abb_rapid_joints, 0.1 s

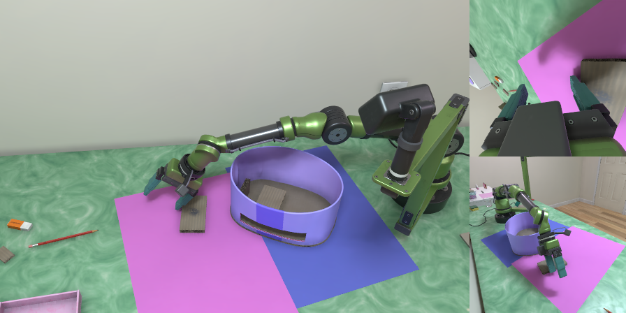R joints -46 73 -3 31 -15 47 87, 529 514 52, 46 36 -82, -64 -50 -58, 88. Camera -122 1076 971, 44 -60 -67, -79 -61 2
MoveAbsJ [-46.4,73.2,-3.4,31.2,-14.9,47.3,87.5], vmax, fine, tool0;
g_MoveTo 87.7;

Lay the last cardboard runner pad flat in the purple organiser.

MoveAbsJ [-47.3,72.3,-3.7,33.0,-15.3,50.7,86.8], vmax, fine, tool0;
